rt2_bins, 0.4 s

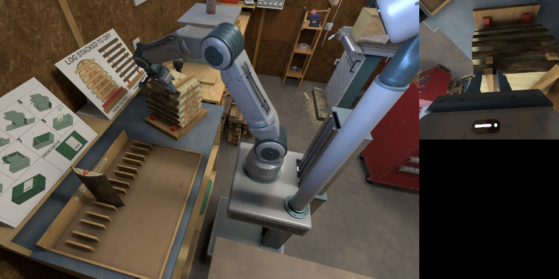R 540 -223 300, -18 -45 -88, 93 -36 -1, 34. Base. Camera 173 547 844, 14 -66 -73, -97 -23 2

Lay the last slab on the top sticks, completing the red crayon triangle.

0 130 132 151 131 130 135 139 128 128 128
